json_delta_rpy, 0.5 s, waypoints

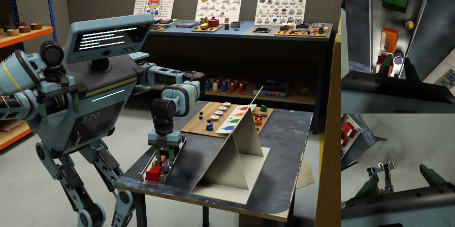R 342 -323 278, 0 0 -100, 0 -100 0, 110. L 531 -37 40, 4 -6 -100, 88 47 1, 34. Base. Camera 1480 -999 776, -64 67 -37, 74 67 -4

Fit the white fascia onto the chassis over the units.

{"right": {"position": {"x": -0.2, "y": 0.0, "z": 0.0}}, "left": {"position": {"x": -6.1, "y": 70.3, "z": 62.7}, "rotation": {"roll": 0.6, "pitch": 0.0, "yaw": -1.4}, "grip": 0.66}, "base": {"forward": 0.0, "left": -0.1, "turn_left": 0.0}}
